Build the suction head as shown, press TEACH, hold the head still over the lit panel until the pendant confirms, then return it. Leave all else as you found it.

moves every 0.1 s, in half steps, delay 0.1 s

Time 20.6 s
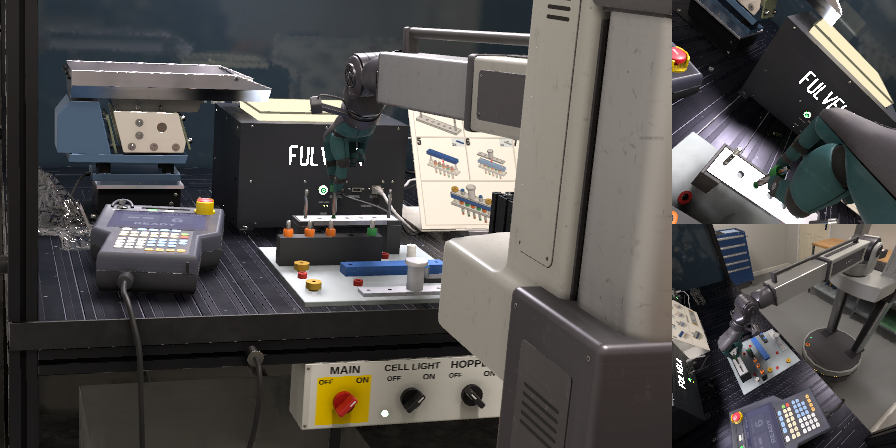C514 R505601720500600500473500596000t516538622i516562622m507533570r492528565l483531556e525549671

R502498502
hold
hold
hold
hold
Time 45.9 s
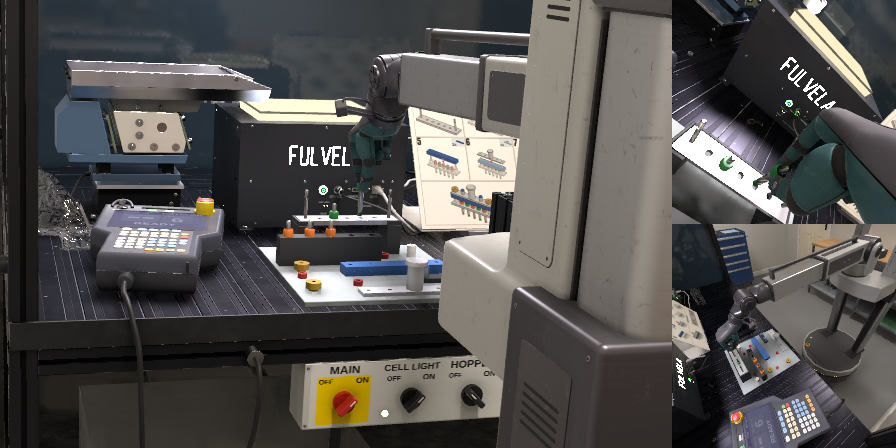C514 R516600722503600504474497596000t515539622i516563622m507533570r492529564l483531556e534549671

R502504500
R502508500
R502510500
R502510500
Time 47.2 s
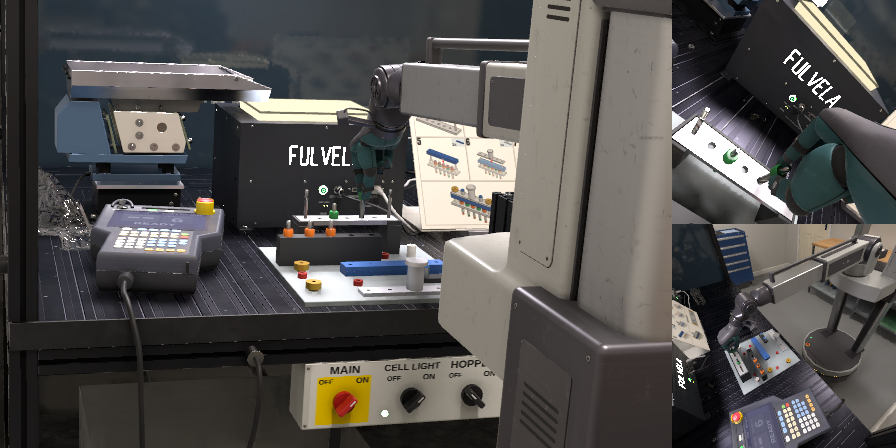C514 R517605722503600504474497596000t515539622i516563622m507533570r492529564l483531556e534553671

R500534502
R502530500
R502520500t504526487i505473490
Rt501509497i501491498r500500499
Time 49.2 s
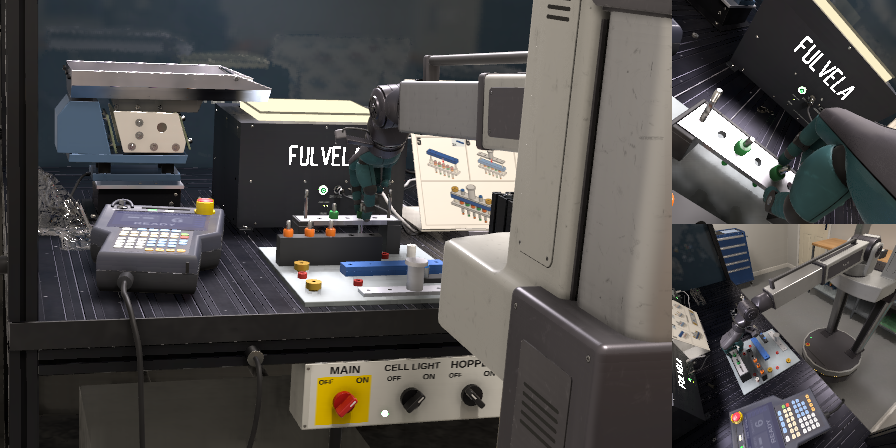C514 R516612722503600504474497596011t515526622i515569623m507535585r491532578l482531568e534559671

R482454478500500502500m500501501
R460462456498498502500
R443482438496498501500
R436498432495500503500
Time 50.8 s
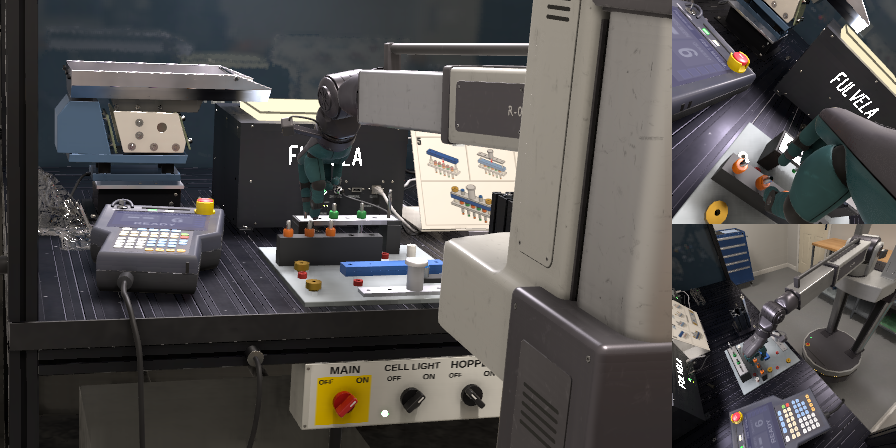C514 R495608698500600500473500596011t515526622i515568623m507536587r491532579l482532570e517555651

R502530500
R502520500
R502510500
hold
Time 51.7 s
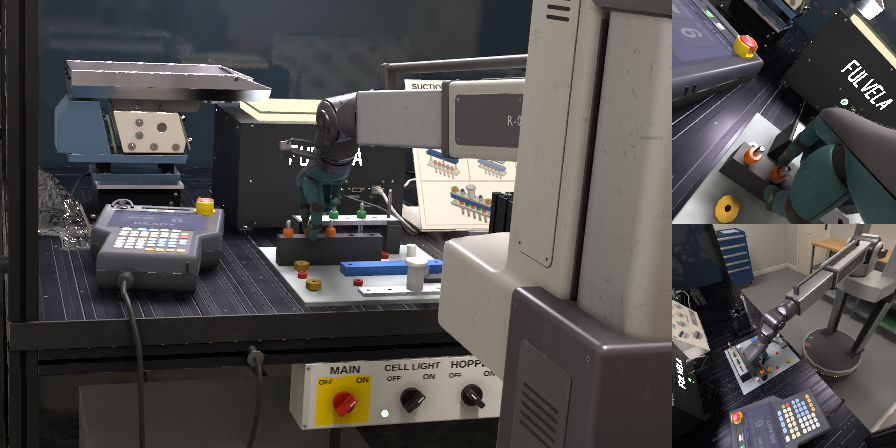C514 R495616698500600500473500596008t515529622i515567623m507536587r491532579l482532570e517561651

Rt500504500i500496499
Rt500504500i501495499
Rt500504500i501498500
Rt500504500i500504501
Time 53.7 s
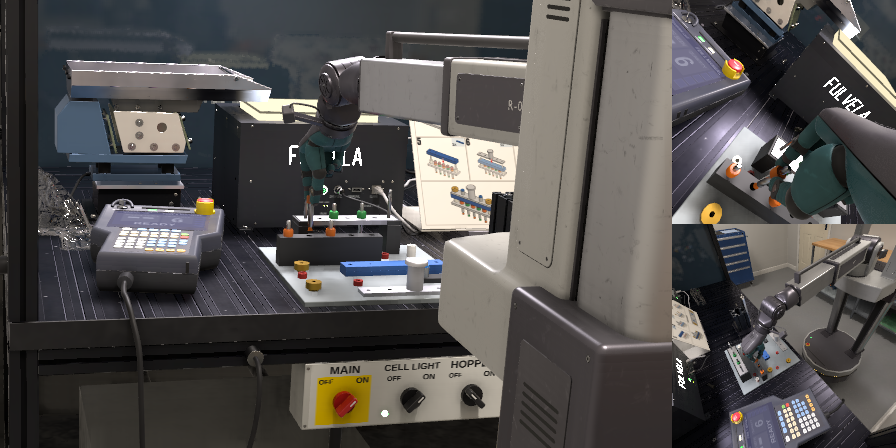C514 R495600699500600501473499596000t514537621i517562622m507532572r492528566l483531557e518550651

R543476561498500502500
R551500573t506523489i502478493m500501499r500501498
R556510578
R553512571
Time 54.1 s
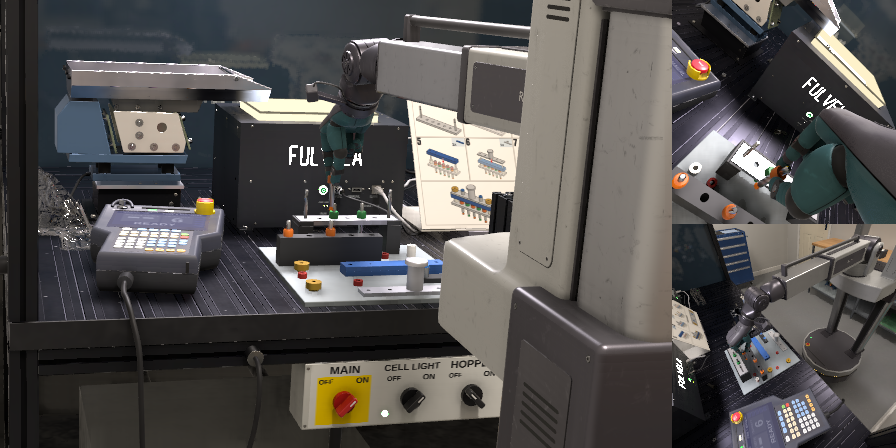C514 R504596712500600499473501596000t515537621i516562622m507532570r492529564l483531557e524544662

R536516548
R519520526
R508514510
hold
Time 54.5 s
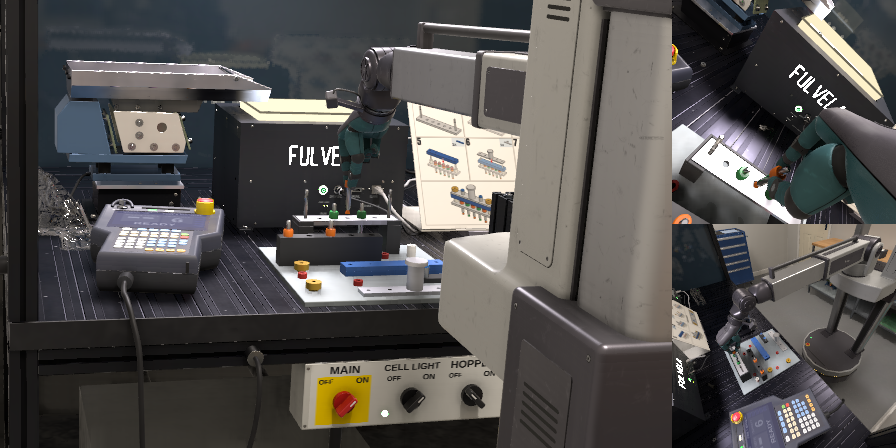C514 R511599721499600499473501596000t516537621i516561622m507533570r492529564l483531556e530547672

hold
hold
R499502504
R499504506
R499504506
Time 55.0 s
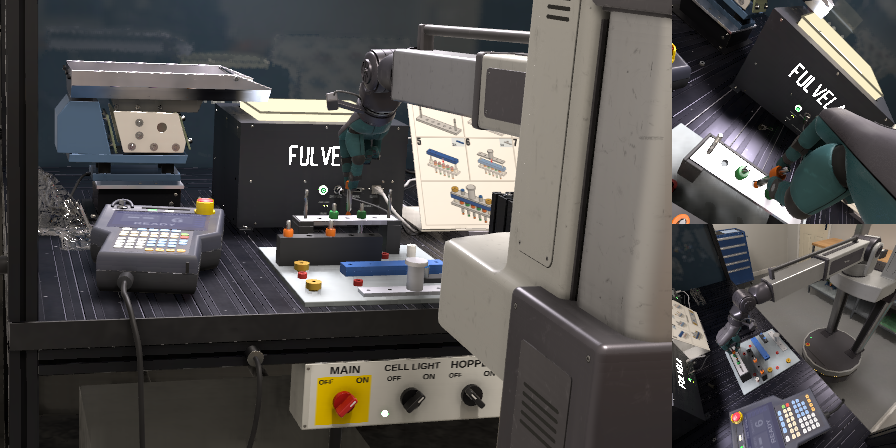C514 R511600721500600500473500596000t516537621i516561622m507533570r492529564l483531556e531548672

R502504502
R502508500
R502510500
R500512500
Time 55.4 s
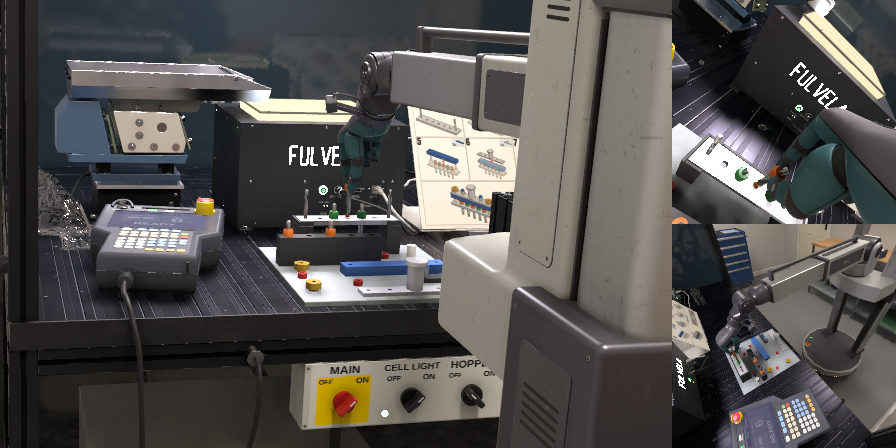C514 R511601721500600500473500596000t516537621i516561622m507533570r492529564l483531556e530549673

R500512500
R502512500
R502510500
hold
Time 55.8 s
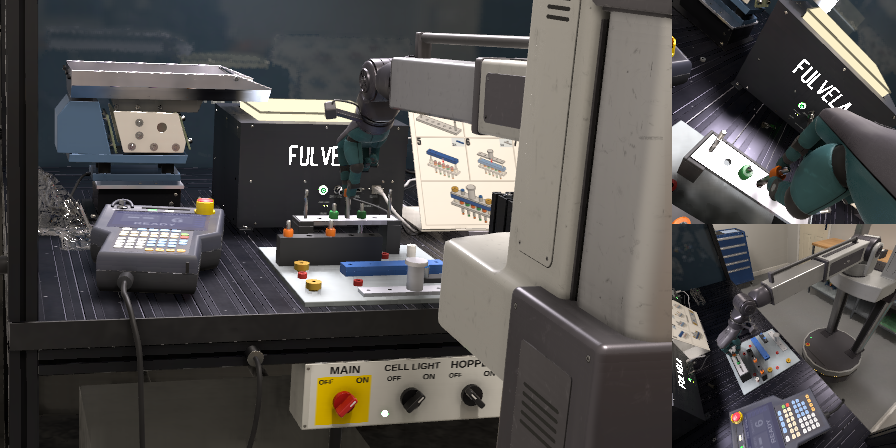C514 R510604721500600500473500596000t516537621i516561622m507533570r492529564l483531556e530551673

hold
hold
R502508500
R502518500
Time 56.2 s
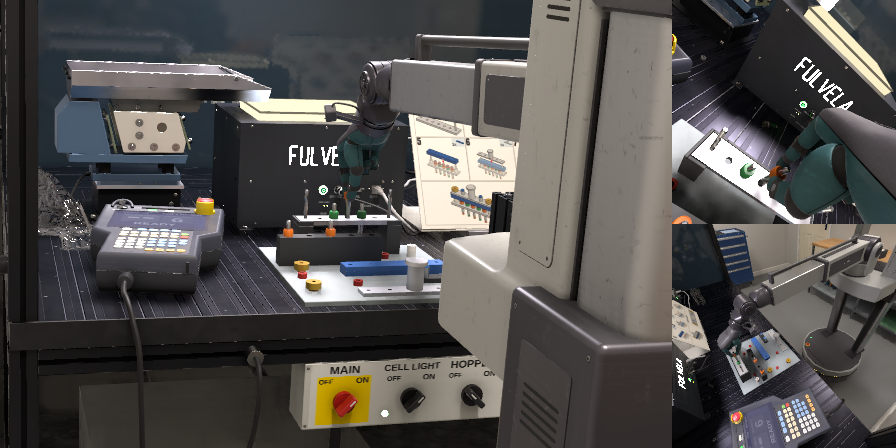C514 R510604721500600500473500596000t516537621i516561622m507533570r492529564l483531556e530551673

R502528500
R502534500
R502530500
R502520500t503519492i502484496
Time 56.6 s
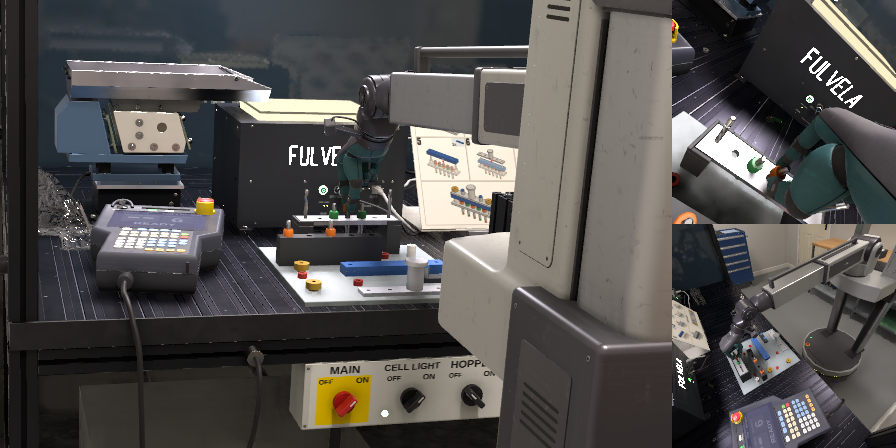C514 R511611721500600499473500596000t516537621i516561622m507533570r492529564l483531556e530556673

Rt501507498i501495499r500500499
R500502500t500499500i500501500r500500499l500500499
Rr499500500l499500500
Rt500499500r499500500l500500501
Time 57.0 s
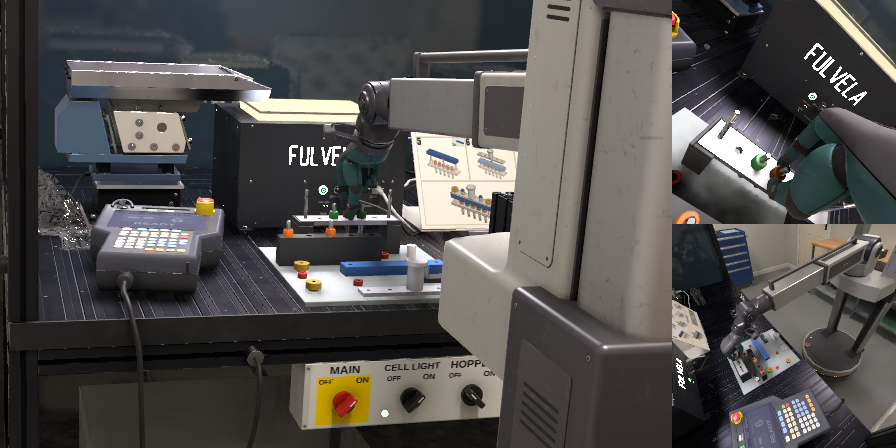C514 R511612721500600500473500596000t515536622i516563622m507533570r492529564l483531556e530558673

Ri499500500r500500501l500500501
Rt500497500i499502500r501500500l501500500
Rt500491500i499506501m500500504r500500503l500500502
Rt500489500i499507500m500501506l500500507
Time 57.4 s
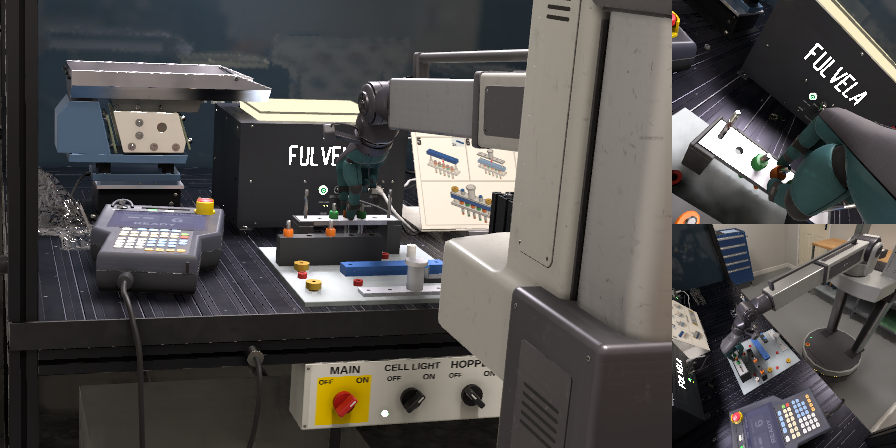C514 R511612721500600500473500596000t515534621i515565623m507533570r492529565l483531556e530558673

Rt500490500i500504500m500502511r499501510l500500510
Rt500497500i500501500m500501505l500500506
Rt500501500i500499500m500500507l501500506
Ri500499500m500501506r500501503l500500504
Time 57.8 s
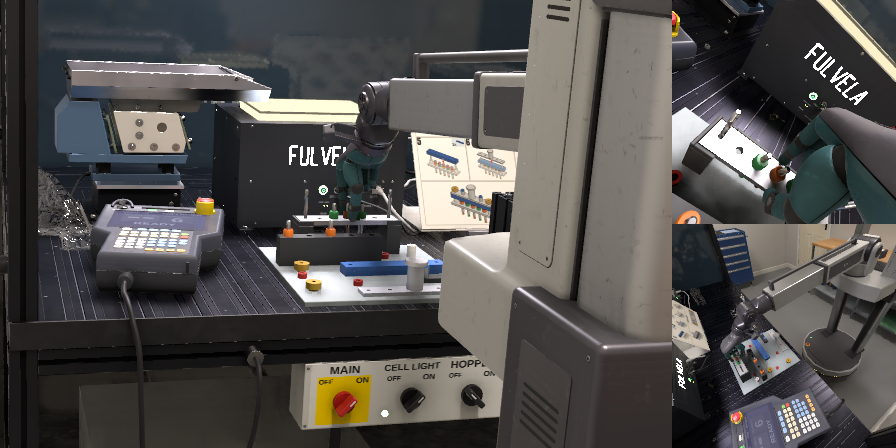C514 R511612721500600500473500596012t515525622i515570623m507534580r492530574l482531565e530558673

Rr500501503l500501505
Rr500501502
Rm499501502l500501502
Rl500501501
R502496502
R502478500
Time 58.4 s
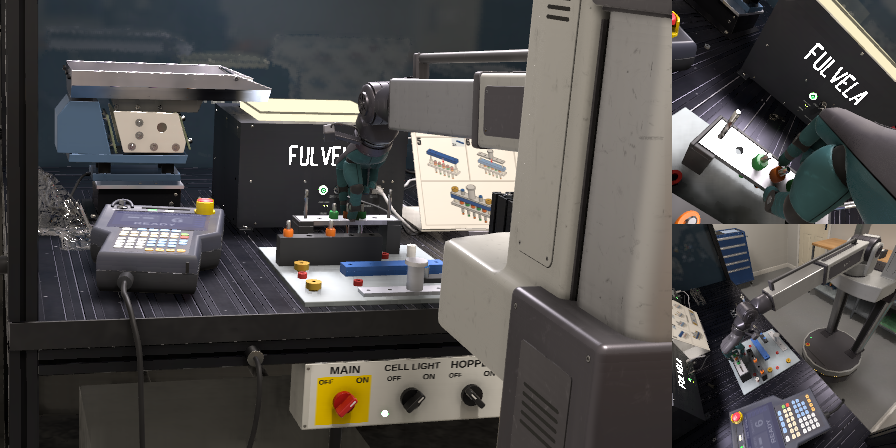C514 R511612721500600500473500596011t515526622i515569623m506536586r492531578l482532570e530558673

R501460496500500498500m500501500
R492458478504500491500
R482470458506500481500
R475482442507500473500
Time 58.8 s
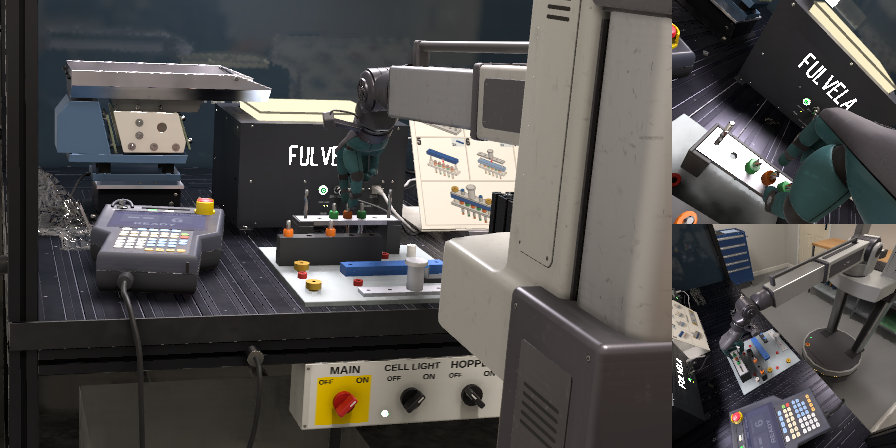C514 R510606719502600501473500596011t515526622i515569623m506536586r492531578l482532570e529553670

R471490437508500469500
R471496437508500469500
R475498442508500471500
R481504460506500479500
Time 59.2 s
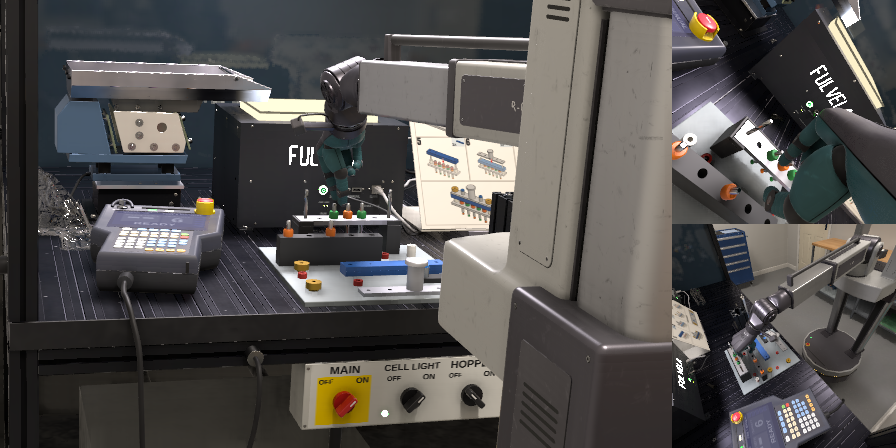C514 R505603707523597507473500596011t515526622i515569623m506537586r492531578l482532570e516551656

R490508478502500488500
R498508491
R500504498
hold
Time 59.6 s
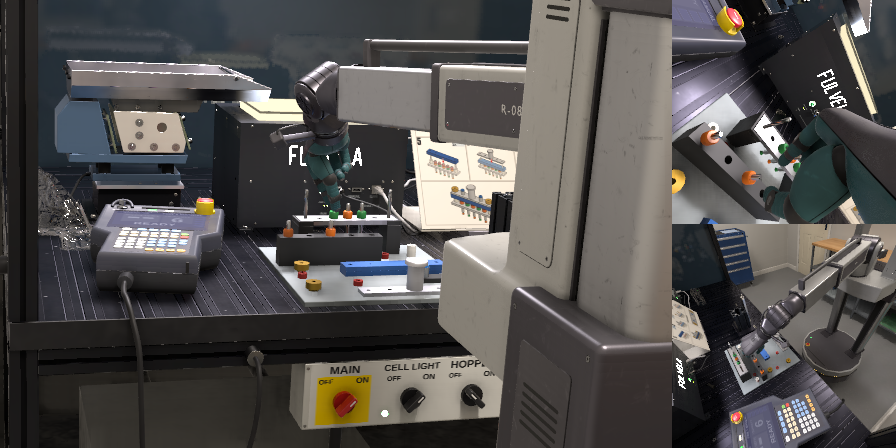C514 R503604701533594510473500596011t515526622i515569623m506537586r492531578l482532570e510553649

hold
R502520500
R502540500
R502546502
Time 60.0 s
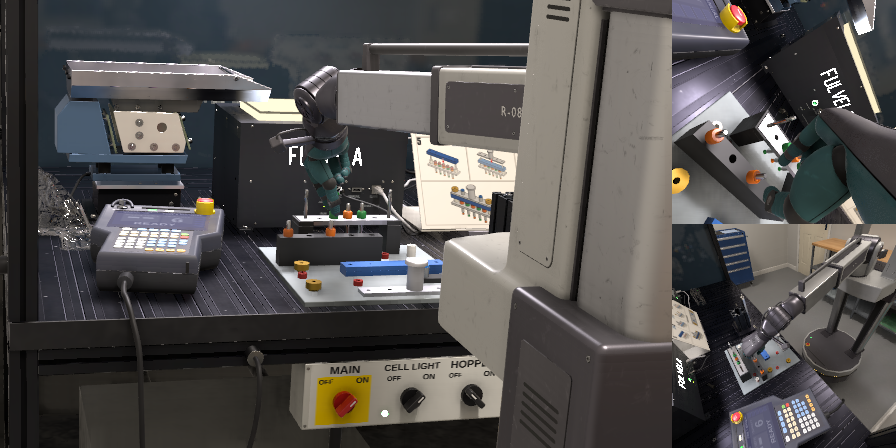C514 R502607700533594509473500596011t515526622i515569623m506537586r492531578l482532570e510554649

R502540502
R504532501
R502520500
R502510502
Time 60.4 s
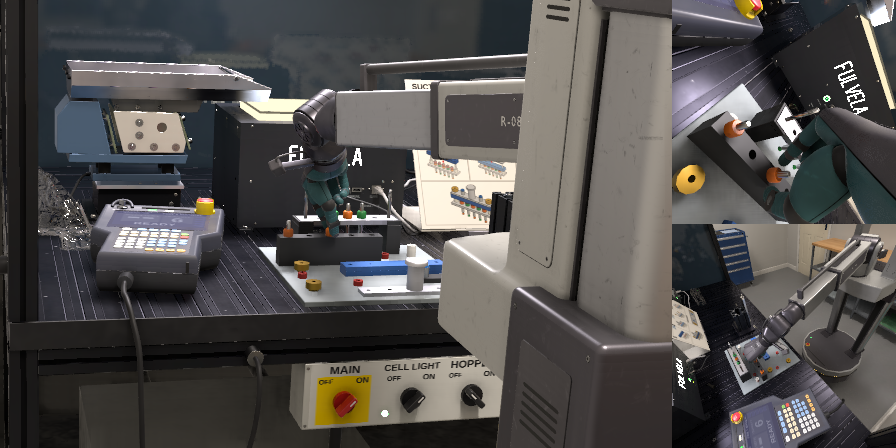C514 R503615701533594509473500596011t515526622i515569623m506537586r492531578l482532570e510562649

hold
R502500500
Rt500501500i500499500
Rt500504500i501496499
Ri501495499
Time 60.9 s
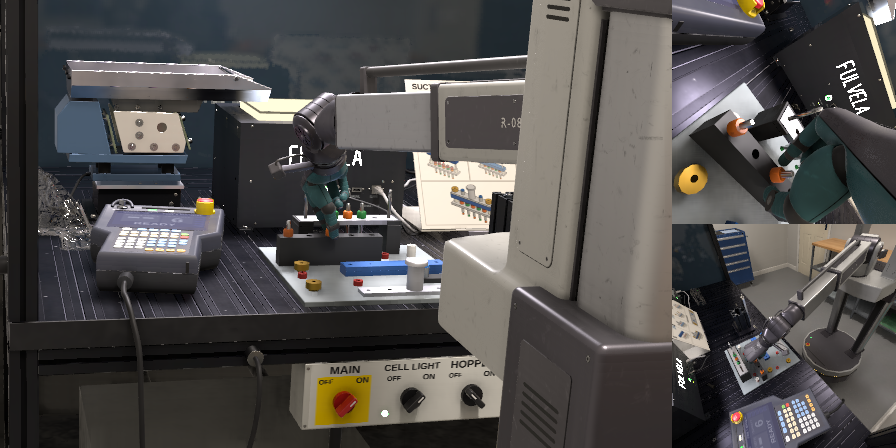C514 R503616701533594509473500596011t515527622i515568623m506537586r492531578l482532570e510563649

Rt499504500
Rt499504500i499501500
Ri499503501
Rt500504500
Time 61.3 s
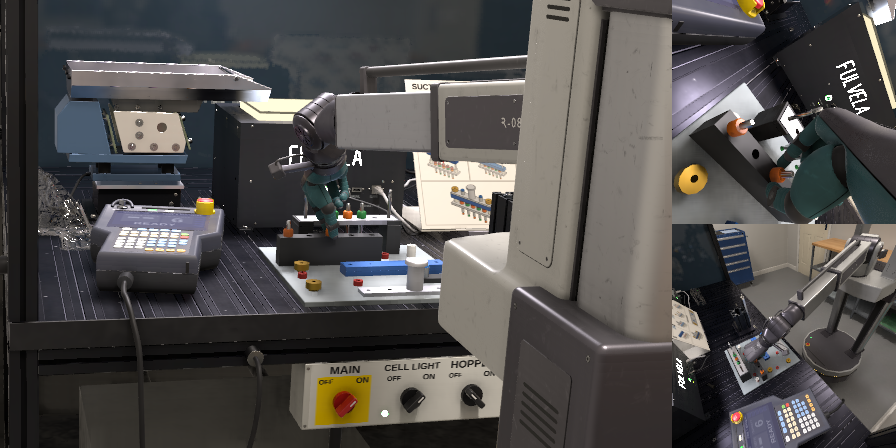C514 R503616701533594509473500596004t515532622i516565622m506537587r492531578l482532570e510563649

Rt500504500i500500501
Rt500504500i500496499
Rt500504500i501495499
Rt500498500i500497500
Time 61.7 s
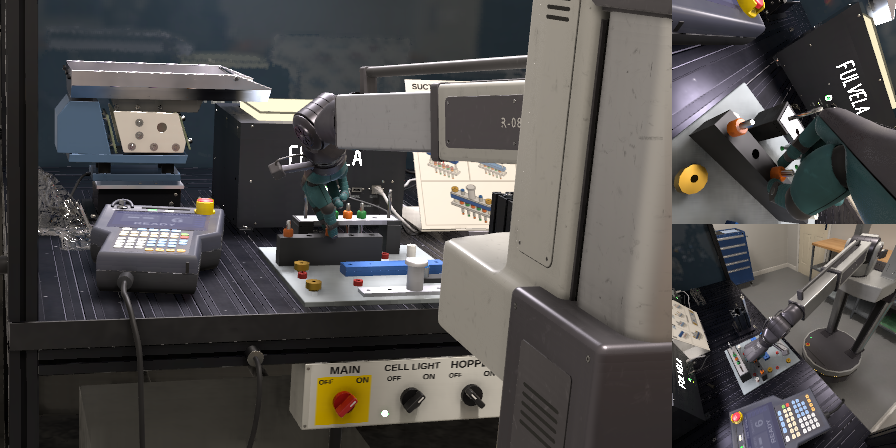C514 R503616701533594509473500596000t515535622i515564622m506537587r492531578l482532570e510563649

Rt501504498i500499500
Rt502513495i502490498m500498497r500499496l501500498
Rt503523490i503480494m500498496l501499496
Rt503523490i504478493m501498496r500499496l502499496
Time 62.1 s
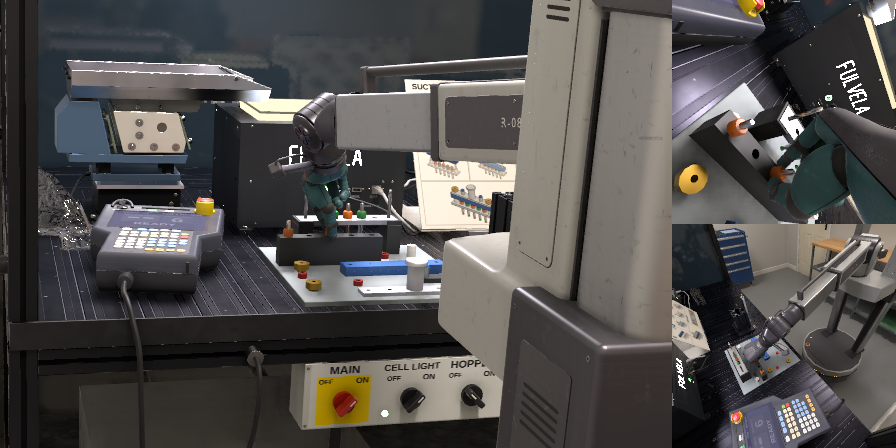C514 R503616701533594509473500596000t515537621i516563622m506536585r492531577l482532569e510563649

Ri504478493m501498496r500499496l502499496
Rt502515494i502486496m500498496r500499496l502500496
Rt501509497i498493498m500499496r500499496l501499496
Ri498493498m500499496r500499496l501499496
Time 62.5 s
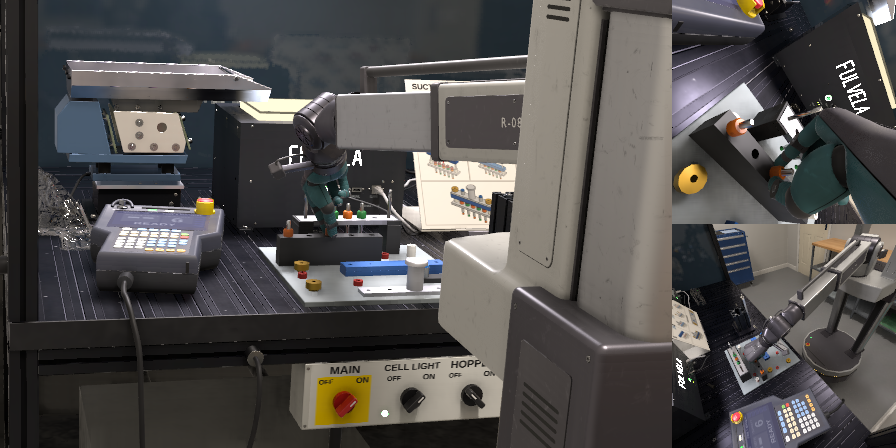C514 R503616701533594509473500596000t515537621i518562622m507533580r492530572l484531563e510563649

R502496502m500499496r500499496l500499496
R502478502t502509496m500499496r500499496
R502454502m500499496r500499496
R502428502m500499496r500500496l500501499
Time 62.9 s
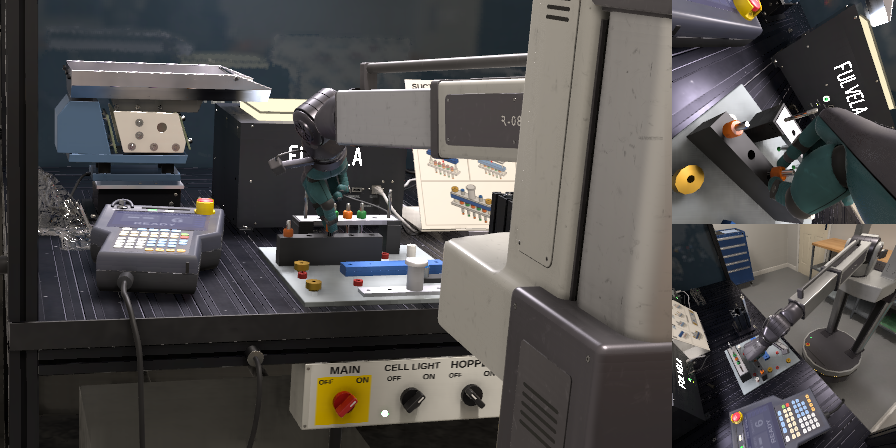C514 R503613701533594509473500596000t515537621i516563622m507532575r492528568l483530559e510561649

R505414505
R522430525t501509497i501491498m500500497r500500497l500501499
R541456549t501510497i501490498r500500497
R556482568t501508497i501491498m500501498
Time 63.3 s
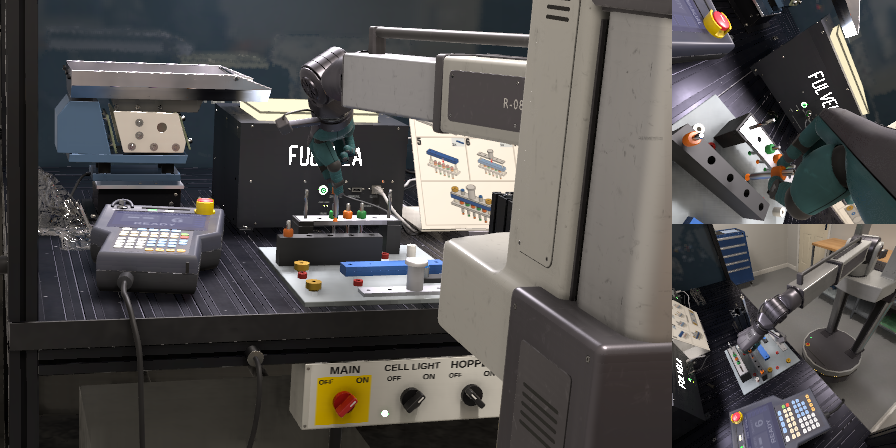C514 R505598704533594509473500596000t515537621i516564622m507532572r492528565l483531557e511548651

R563496575500500498500r500501498
R563502575t501511496i502488497
R558504568t501514495i502486497
R540512546t502516493i503484495
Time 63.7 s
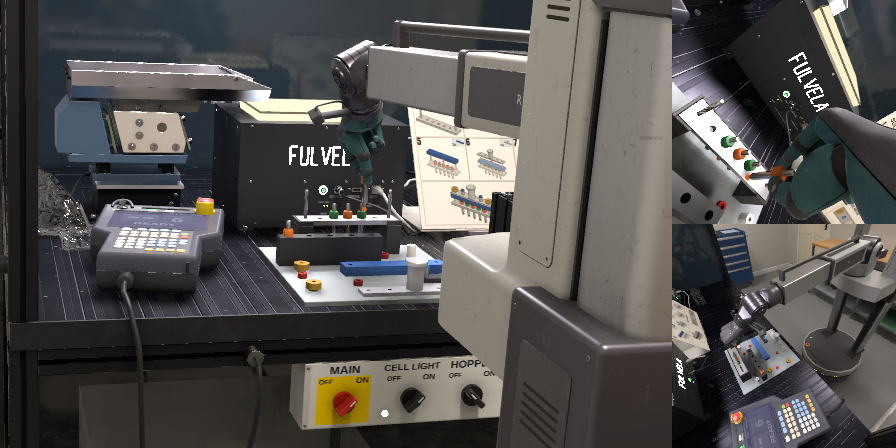C514 R518597719533594509473501596000t515537621i516563622m507533570r492529564l483531556e521546665

R522518525t502518492i503481494
R508514510t503520491i503478493
Rt502513495i502486497m500500499
R502500500t501508497i501492498
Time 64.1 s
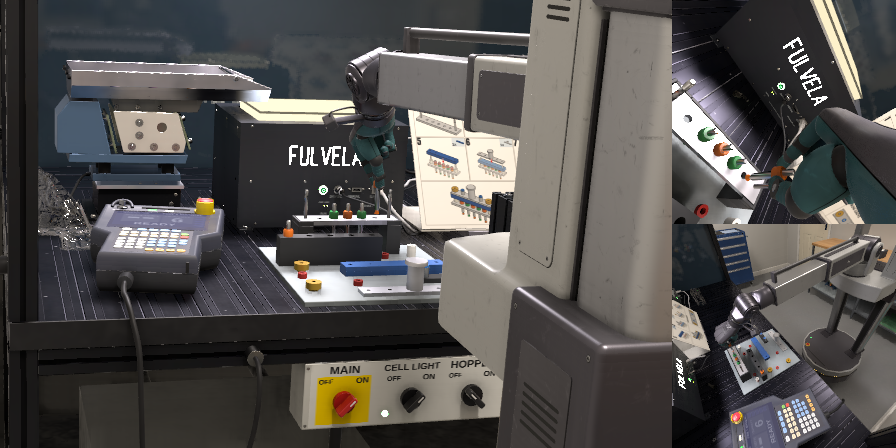C514 R522600724534594509473500596000t515538621i516563622m507533570r492529564l483531556e525549671

hold
hold
R498502502t502509497
R495504503
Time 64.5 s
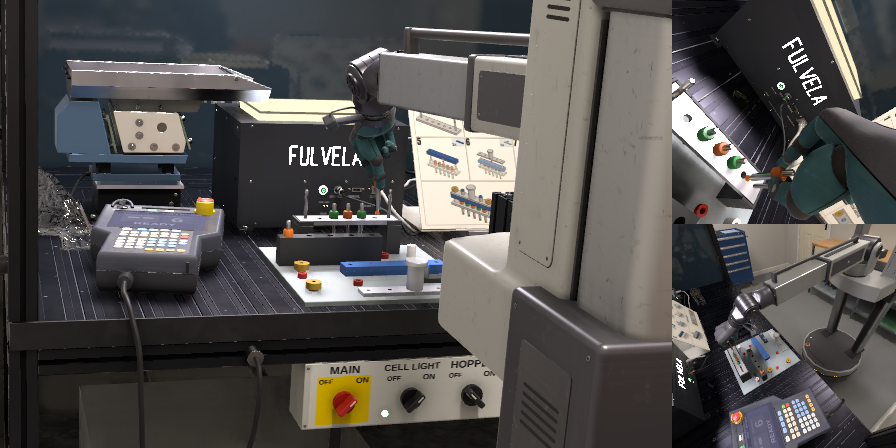C514 R522599724534594509473500596000t515537621i516563622m507533570r492529564l483531556e526549671

R497506504
hold
R502506500
R502508500
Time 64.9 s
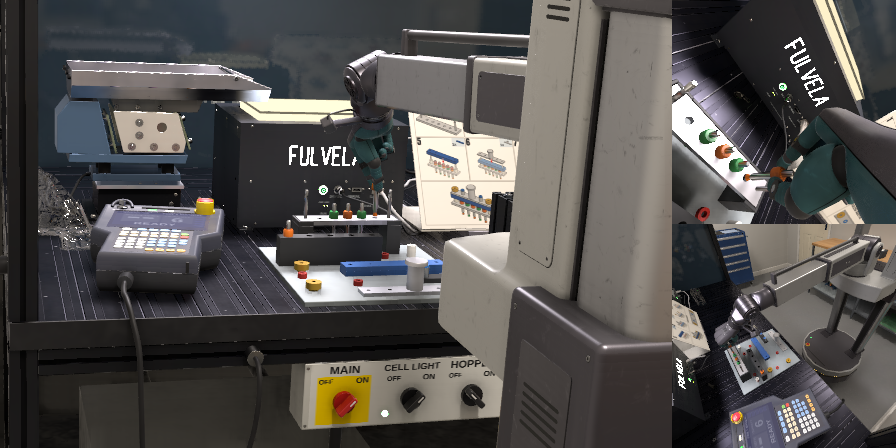C514 R521601725534594509473500596000t515537622i516563622m507533570r492529564l483531556e525550671

R502508500
R502508500
R502508500
R500508500
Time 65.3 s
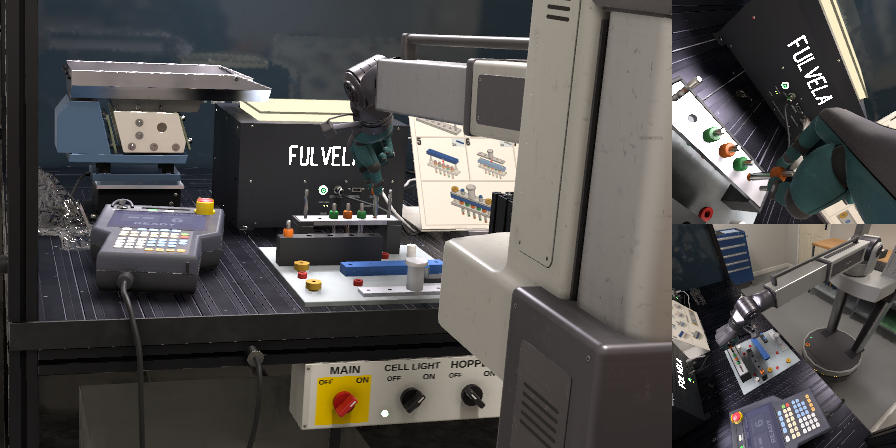C514 R521603724534594509473500596000t515537622i516563622m507533570r492529564l483531556e525551671

R500508500
R502508500
hold
hold
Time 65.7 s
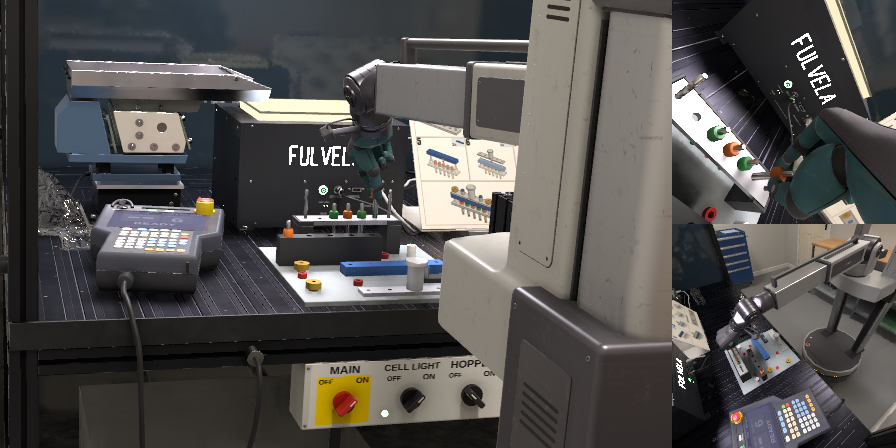C514 R521604724534594509473500596000t515537622i516563622m507533570r492529564l483531556e525553671

hold
R502508500
R502518500
R502530500
R502534500
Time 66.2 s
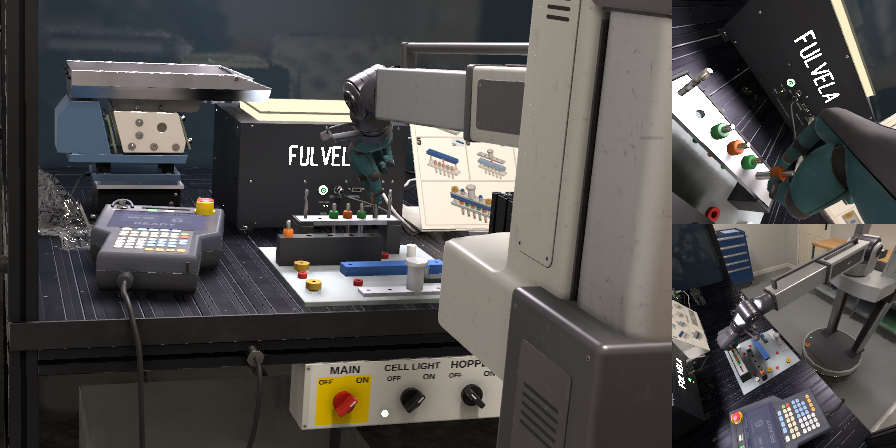C514 R522607724534594509473500596000t515537622i516563622m507533570r492529564l483531556e525555671

R500528500
R500520500t500507498i501494499
Rt500502499i500498499
Rt500499500i500501500r500500501
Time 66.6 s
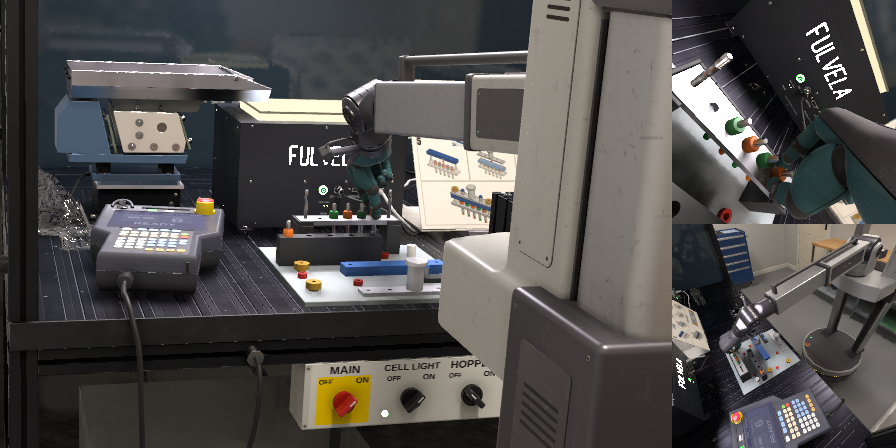C514 R521612724534594509473500596000t515537622i516563622m507533570r492529564l483531556e525560671

R502502500r500499500
Rr500500499
Rt501498500i500501500r500500499
Rt501495500i500502500
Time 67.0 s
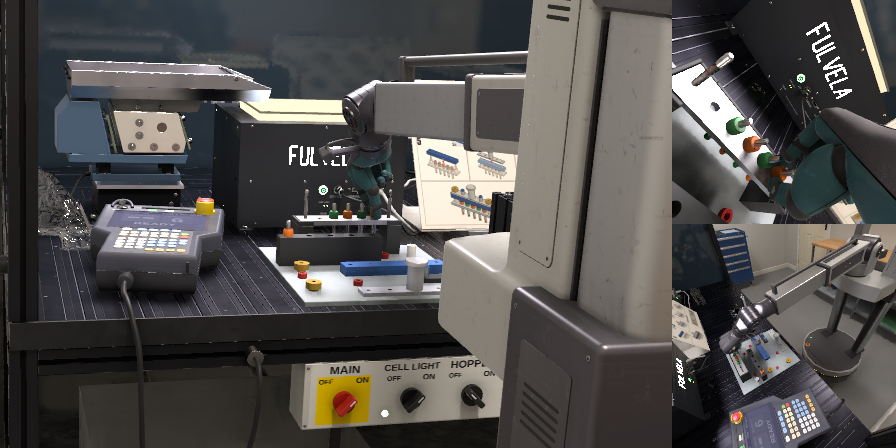C514 R521612724534594509473500596000t515536621i516565622m507533570r492529564l483531557e525560671

Rt501489501i499506501m500500504r500500503l500500503
Rt501488501m500501505r500499505l500500505
Rt500492500i500502500m500502511r499501508l500501510
Rt499498500i500499500m500501507l500500506
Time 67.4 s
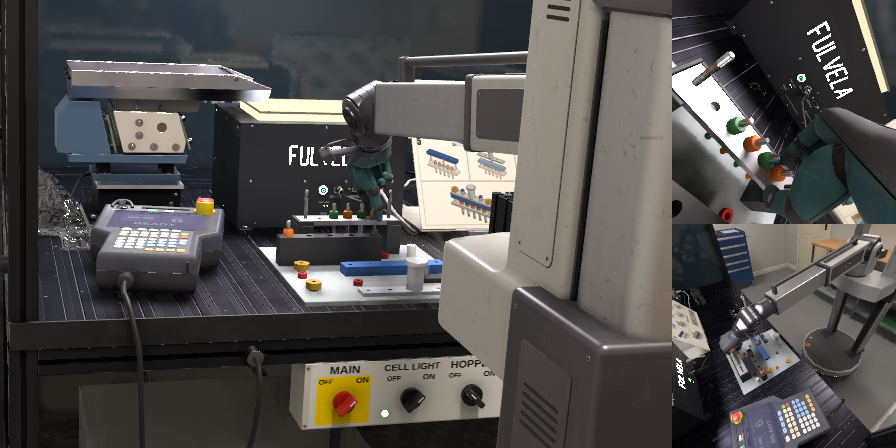C514 R521612724534594509473500596011t516526622i515571623m507533574r493528568l483531560e525560671

Rt499501500i500498500m500501504r499501504
Rm500501503r500501503l500500502
Rr500501503l500501502
Rt500501500m500501503r500501503l500501502
R502496500m499502505r499501503l500501505
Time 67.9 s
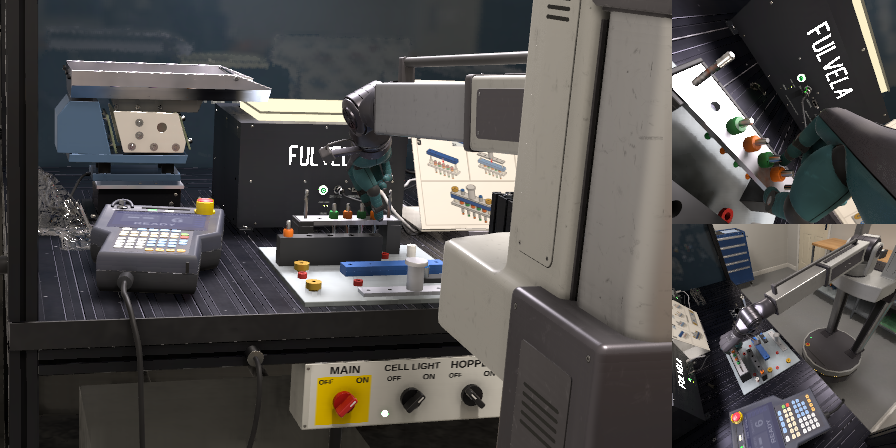C514 R521612724534594509473500596011t515526622i515569623m507535582r492530576l482531566e525560671

R502476500
R496458497500500502500r500501501l500501502
R472460476496500509500l500501501
R445472457495500517500m500500501
